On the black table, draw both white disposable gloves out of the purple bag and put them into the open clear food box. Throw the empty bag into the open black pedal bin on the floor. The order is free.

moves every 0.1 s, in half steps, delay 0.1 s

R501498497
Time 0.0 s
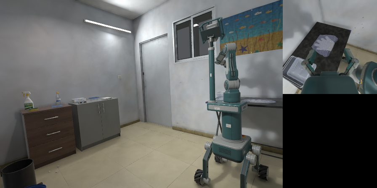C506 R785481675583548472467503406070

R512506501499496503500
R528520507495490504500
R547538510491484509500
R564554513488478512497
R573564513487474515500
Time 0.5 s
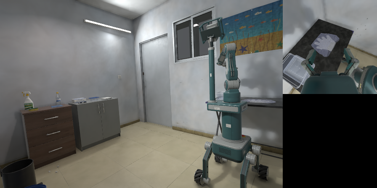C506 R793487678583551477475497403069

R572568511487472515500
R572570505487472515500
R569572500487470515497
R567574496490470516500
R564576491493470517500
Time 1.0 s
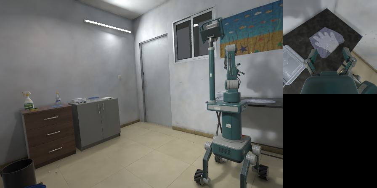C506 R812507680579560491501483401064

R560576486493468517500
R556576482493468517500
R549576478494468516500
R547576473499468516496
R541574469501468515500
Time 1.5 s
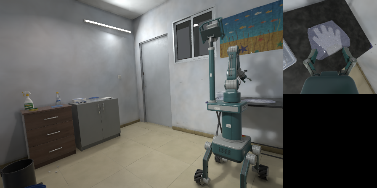C506 R827528677569572507532479408064

R536574465503466514494
R530572461504466513500
R525568459506468513497
R517570458511468513500
R512570456514468511496
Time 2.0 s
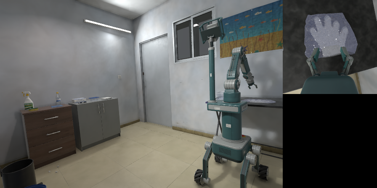C506 R836549668554579529560488421054

R507576461515472508500
R507582468516478506500
R506584481511484504500
R504574494
R502560499
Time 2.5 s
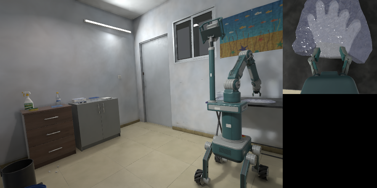C506 R839573660541578548576501435050

R502544499499502498500
R501528497
hold
hold
hold
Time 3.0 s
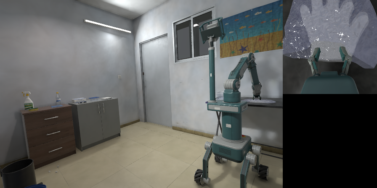C506 R839580660542578547575500434050

hold
R497496499
R497494499
R497494499
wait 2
R499498498
R499502498
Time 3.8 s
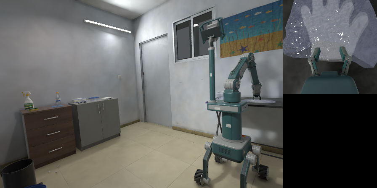C506 R839579660542578547575500434050

R501506497
R502508499
R502508499
R500508500
R499506498
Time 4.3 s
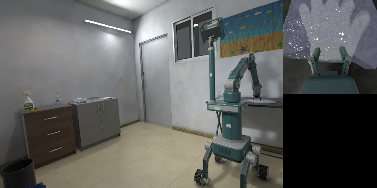C506 R839581660542578547575500434050

R499506498
R499508498
R499508498
R499506498
R500506500
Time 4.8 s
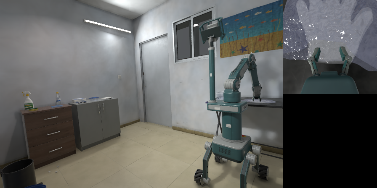C506 R839584660542578547575500434050

R500508500
R499508498
R499506498
R499496498
R499496498
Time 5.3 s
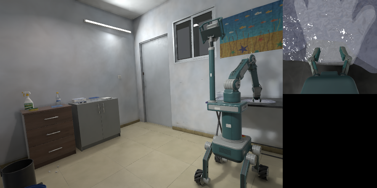C506 R839586660542577548575500434051

hold
hold
hold
hold
R499498498500500500490
R499498498500500500490
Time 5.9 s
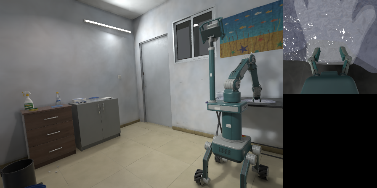C506 R839586660542578547575500434050

R499498498500500500490
R499500498500500500490
R499500498500500500490
R499502498500500500490
R499502498497500499490
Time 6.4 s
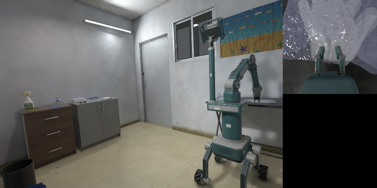C506 R839585660542577548575501434023

R499504498497500499490
hold
hold
R498502496
R498498496
R499494498
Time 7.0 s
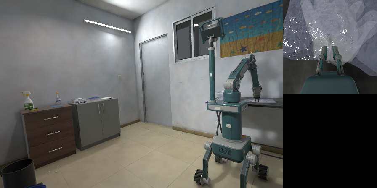C506 R839585660542577548575500434013

R499492498
hold
hold
R499498498500500500493
R500498500500500500493
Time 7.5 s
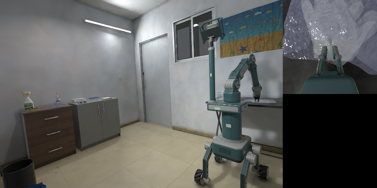C506 R839585660542578547575500434013

R500496500500500500495
hold
hold
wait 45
R496496497
R488488490
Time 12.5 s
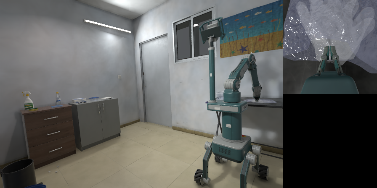C506 R839585660542578547575500434002

R480478483499500503500
R472468474
R466458468496500502500
R468448471496500502500
R476440478
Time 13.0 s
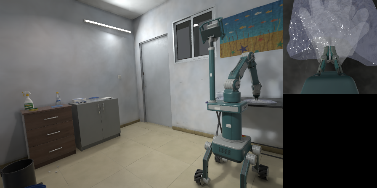C506 R833577654541579546575500434002

R484436486
R491434491
R495432494
R495432494
R496432495
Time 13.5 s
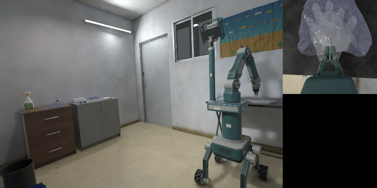C506 R830562651540579546575500434002

R496432495
R493430495
R493432495
R496444495
R498458496
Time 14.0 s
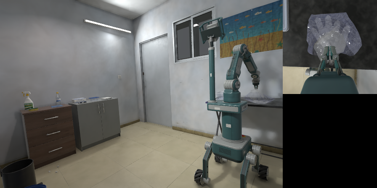C506 R828544650540580546575500434002

R498476496
hold
hold
hold
hold
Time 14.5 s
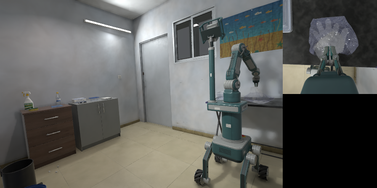C506 R828539650539580545575500434002

hold
hold
hold
hold
hold
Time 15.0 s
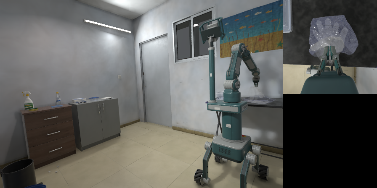C506 R828539650539580545575500434002

hold
hold
hold
hold
hold
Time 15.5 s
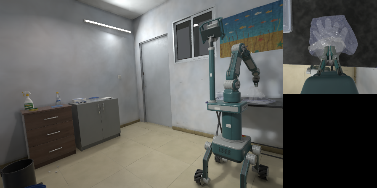C506 R828539650539580545575500434002

hold
R498478501
R497458504502498499500
R496436506501494497500
R495424509502494499500
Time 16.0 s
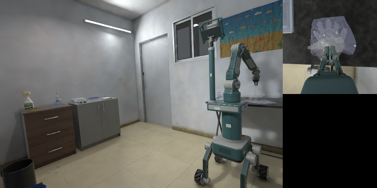C506 R828535650539580546576500435002

R495418509502494499500
R495416512502494499500
R492422524502492499500
R487432542504490498500
R482456569504486498500
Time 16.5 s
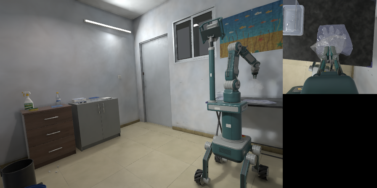C506 R827514654537579549580500439002

R475478590504484498500
R471494601504484500500
R470500603506484499500
R471504605505484497500
R472504603505484497500
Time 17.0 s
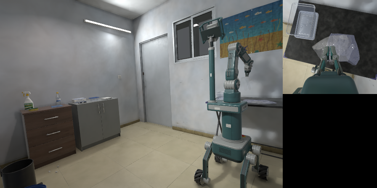C506 R819509681530576557588501452002

R471502601505484497500
R470502603504484498500
R472502603504484498500
R472502603505484497500
R472502603506484499500
